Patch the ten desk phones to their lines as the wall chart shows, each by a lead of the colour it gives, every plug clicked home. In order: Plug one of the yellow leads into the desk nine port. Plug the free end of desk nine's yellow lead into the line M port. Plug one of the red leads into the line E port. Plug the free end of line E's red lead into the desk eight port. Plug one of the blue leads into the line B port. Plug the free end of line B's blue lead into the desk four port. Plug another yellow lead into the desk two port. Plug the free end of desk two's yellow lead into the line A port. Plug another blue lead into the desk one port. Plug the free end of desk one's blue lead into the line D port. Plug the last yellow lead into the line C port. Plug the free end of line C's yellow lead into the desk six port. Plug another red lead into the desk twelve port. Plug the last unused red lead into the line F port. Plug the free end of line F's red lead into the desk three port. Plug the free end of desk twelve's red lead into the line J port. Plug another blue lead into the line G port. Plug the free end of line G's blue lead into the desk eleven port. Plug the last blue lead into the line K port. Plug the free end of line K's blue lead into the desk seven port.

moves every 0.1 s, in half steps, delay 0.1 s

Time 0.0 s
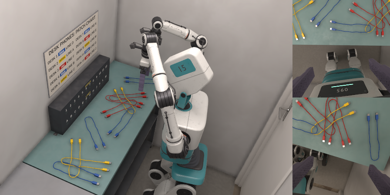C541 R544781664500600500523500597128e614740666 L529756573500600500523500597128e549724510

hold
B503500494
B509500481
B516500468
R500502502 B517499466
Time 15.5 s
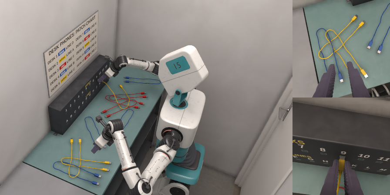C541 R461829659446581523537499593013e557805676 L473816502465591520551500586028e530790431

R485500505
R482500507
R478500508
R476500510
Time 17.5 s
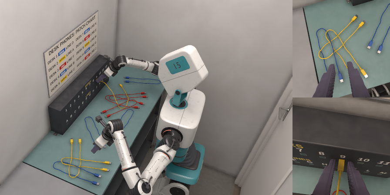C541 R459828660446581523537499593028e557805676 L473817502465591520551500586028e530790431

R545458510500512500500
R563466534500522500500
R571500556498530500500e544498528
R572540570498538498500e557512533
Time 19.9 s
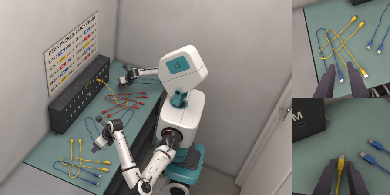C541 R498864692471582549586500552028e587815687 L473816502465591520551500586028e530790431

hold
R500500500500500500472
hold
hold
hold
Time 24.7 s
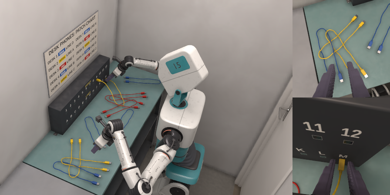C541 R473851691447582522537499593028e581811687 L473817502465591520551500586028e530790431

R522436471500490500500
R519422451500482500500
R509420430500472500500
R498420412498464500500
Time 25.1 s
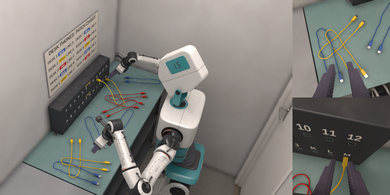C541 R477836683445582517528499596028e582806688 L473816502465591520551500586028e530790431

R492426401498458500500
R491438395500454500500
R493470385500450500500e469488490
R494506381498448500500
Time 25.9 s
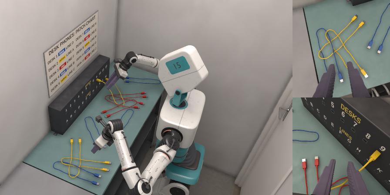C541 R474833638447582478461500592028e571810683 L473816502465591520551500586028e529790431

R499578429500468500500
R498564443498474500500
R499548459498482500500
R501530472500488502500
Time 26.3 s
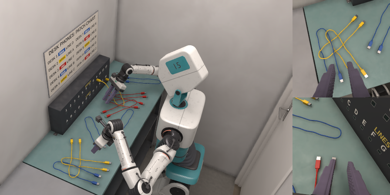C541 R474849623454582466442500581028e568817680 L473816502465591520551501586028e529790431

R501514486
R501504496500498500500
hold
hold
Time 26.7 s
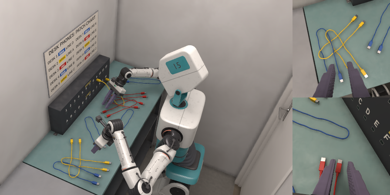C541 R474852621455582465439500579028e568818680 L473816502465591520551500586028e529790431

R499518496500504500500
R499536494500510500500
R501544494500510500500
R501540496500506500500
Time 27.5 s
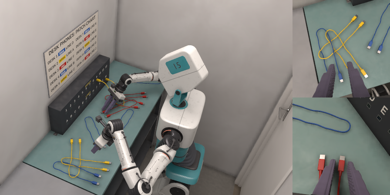C541 R474863619453582467443500582028e569823679 L473817502465591520551500586028e530790431

R500500500500500500472
hold
hold
hold
hold
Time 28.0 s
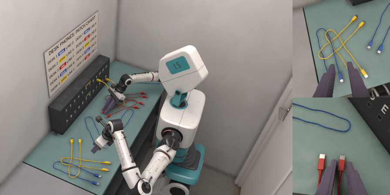C541 R474863619453582467443500582013e570823679 L473817502465591520551500586028e530790431

hold
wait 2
R500480500
R496458499500504500500
R485450495500520500500
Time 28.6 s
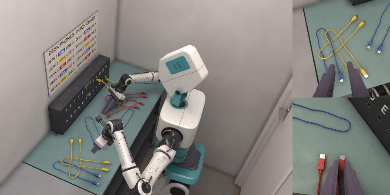C541 R474862619453582467443500582013e569822679 L473817502465591520551500586028e530790431

R474454489500536500500e462480485
R462470485500550500500e450486474
R456486484500558500500
R456492484500562502500
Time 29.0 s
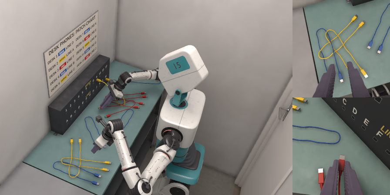C541 R468852617445582483471500596013e558819673 L473817502465591520551501586028e529790431

R458492484500562502500
R460492484500562500500
R457492488502558500500
R450496495502548502500
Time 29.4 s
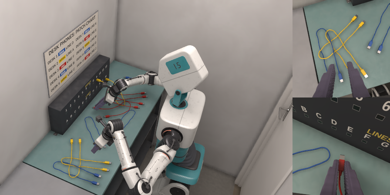C541 R458851614443582510517500599013e543818658 L473816502465591520551501586028e529790431

R446500504500534502500
R455502512500516500500
R467504512500504500500
R482502507500500502500
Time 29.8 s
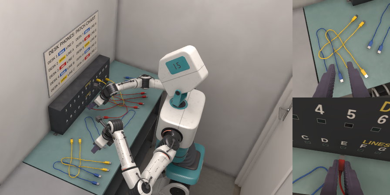C541 R448851615447582522538499593013e537816649 L473817502465591520551501586028e529790431

R494500501
hold
hold
hold
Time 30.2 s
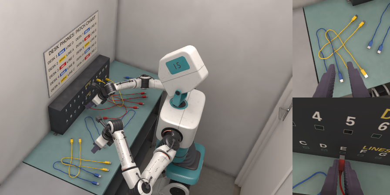C541 R446851615446581522538500593013e537816649 L473817502465591520551500586028e529790431

hold
hold
hold
hold
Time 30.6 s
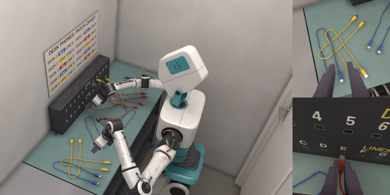C541 R446851615446581522538500593013e537816649 L473817502465591520551500586028e529790431

hold
hold
hold
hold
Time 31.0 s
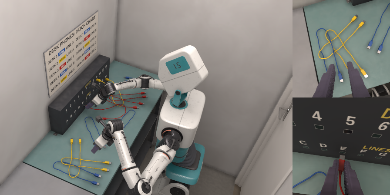C541 R446851615446581522538500593013e537816649 L473817502465591520551500586028e529790431

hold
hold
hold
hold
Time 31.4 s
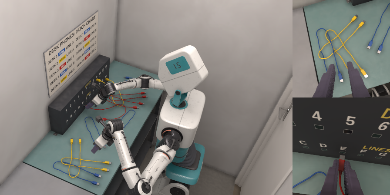C541 R446851615446581522538500593013e537816649 L473817502465591520551500586028e529790431

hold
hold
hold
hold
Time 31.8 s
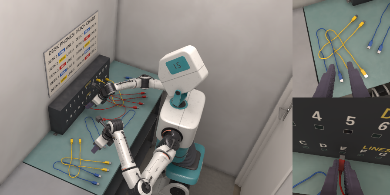C541 R446851615446581522538500593013e537816649 L473817502465591520551500586028e529790431

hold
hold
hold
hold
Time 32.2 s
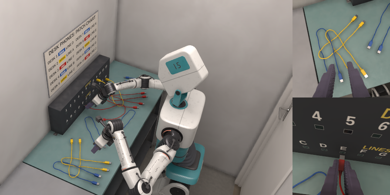C541 R446851615446581522538500593013e537816649 L473817502465591520551500586028e529790431

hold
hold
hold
R498500502
R496500501
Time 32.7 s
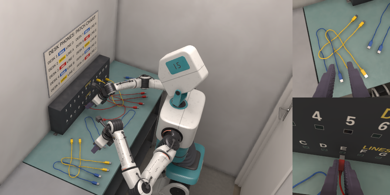C541 R446851615446581522538500593013e537816649 L473817502465591520551500586028e529790431

R494500501
R491500502
R489500504
R489500504
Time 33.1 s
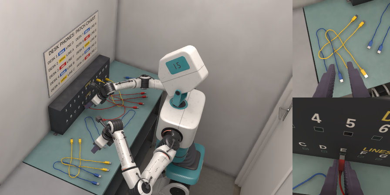C541 R445851616446581522538500593013e536815648 L473817502465591520551500586028e529790431

R489500504
R487500506
R485500505
R485500505
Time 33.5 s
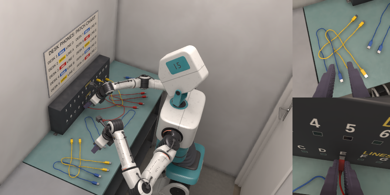C541 R443851617447582522538500593013e535815647 L473816502465591520551501586028e529790431

R484500507
R480500509
R478500510
R480500509
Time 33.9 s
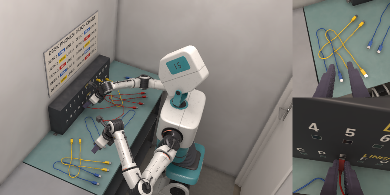C541 R442851617447582522538500593013e535814646 L473816502465591520551501586028e529790431

hold
hold
hold
hold
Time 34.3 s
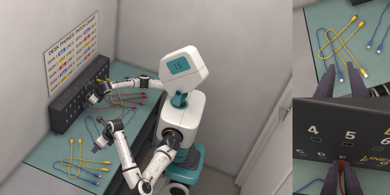C541 R442851617448583522538499593013e535814646 L473816502464591520551501586028e529790431

hold
hold
hold
R491500504501500506510e504494511
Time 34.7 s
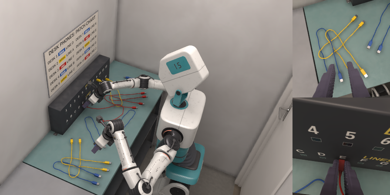C541 R442851617448583522538499593013e535814646 L473816502464591520551501586028e529790431

R500500502501500506515e506498513
R502500500
hold
hold
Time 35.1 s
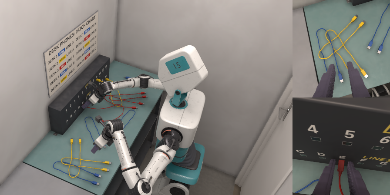C541 R442851617446582522538500593028e535814648 L473817502465591520551500586028e529790431

R502496500
R511480496
R523462488500496500500
R546460474500482500500
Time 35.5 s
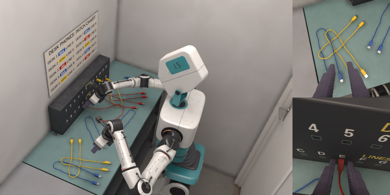C541 R443848616446581522537500593028e536813649 L473817502465591520551500586028e529790431

R566470461500466498500
R580498450500448498500
R584526444500438498500
R577538447498440498500
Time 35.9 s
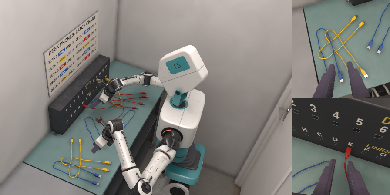C541 R458844607442581505508500600028e544817660 L473817502465591520551500586028e530790431

R565538455498450498500e543522541
R549530466500462498500
R533520478500474498500
R516512489
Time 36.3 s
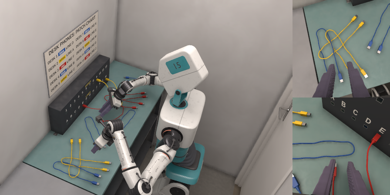C541 R470851599444581487476499597028e550820665 L473816502465591520551500586028e530790431

hold
hold
hold
R499518496500498500500
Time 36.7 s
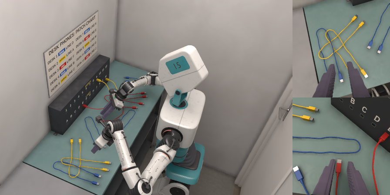C541 R472852598445582484471500596028e551821666 L473817502465591520551500586028e530790431

R499536494500496500500
R499544494
R500540498
R500532498
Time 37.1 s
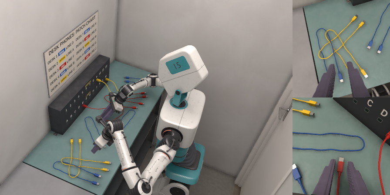C541 R472860596445582483469500595028e553825666 L473817502465591520551500586028e530790431

R500520500
R500510500
hold
hold
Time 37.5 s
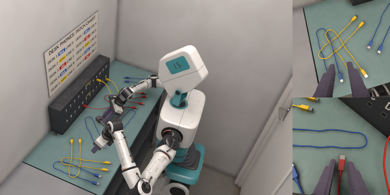C541 R472863596445582483470500595028e554826666 L473817502465591520551500586028e530790431

R500500500500500500472
hold
hold
hold
hold
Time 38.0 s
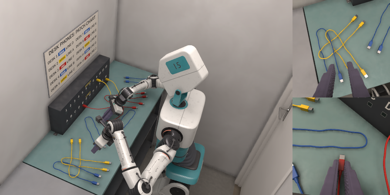C541 R472863596445582483470500595013e554826666 L473817502465591520551500586028e530790431

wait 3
R500478500
R499454506500502500500
R497436528500512500500
R494430554498522500500
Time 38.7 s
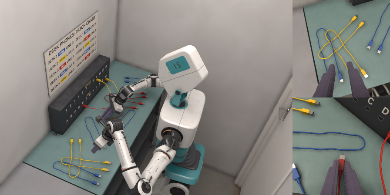C541 R472858597445582483470500595013e553824666 L473817502465591520551500586028e530790431

R491434582498534498500
R488440599500542498500e504458521
R489442606502544500500
R490442608502546500500
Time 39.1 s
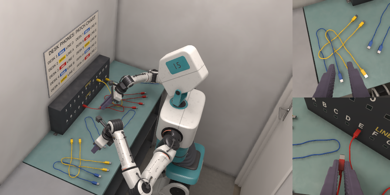C541 R470842616443582498498501600013e554814671 L473817502465591520551500586028e530790431

R488442608500546500500
R487446603500544498500
R476460587500534498500
R464476564502522500500
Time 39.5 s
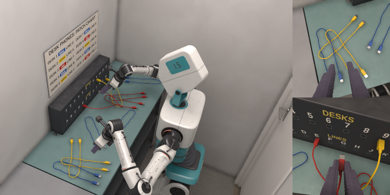C541 R467830639446583517531501595013e553808672 L473816502465591520551500586028e530790431

R462492540502510500500
R468500520502504502500
R480500509
hold
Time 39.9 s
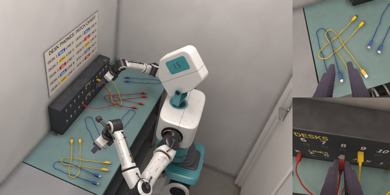C541 R460829647448582521538500593013e551806671 L473817502465591520551501586028e529790431

hold
hold
hold
R498502500
R494502501
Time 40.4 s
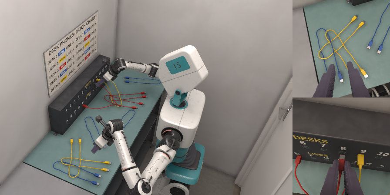C541 R459829647447582521538500593013e551806671 L473817502465591520551500586028e529790431

R491500502
R491498504
R489500504
R489500504
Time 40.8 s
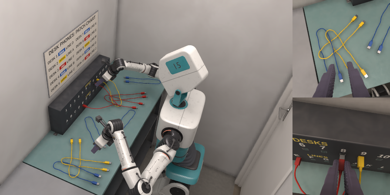C541 R458829648447582521538500593013e550806670 L473817502465591520551500586028e529790431

R489500504
R487500506
R485500505
R484500507
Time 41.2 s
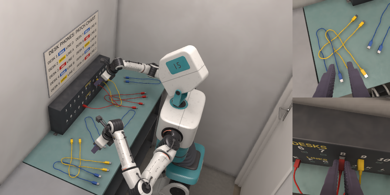C541 R456829648448583521538500593013e549805669 L473816502465591520551501586028e529790431

R480500509
R478502508
R482502509
R482500509
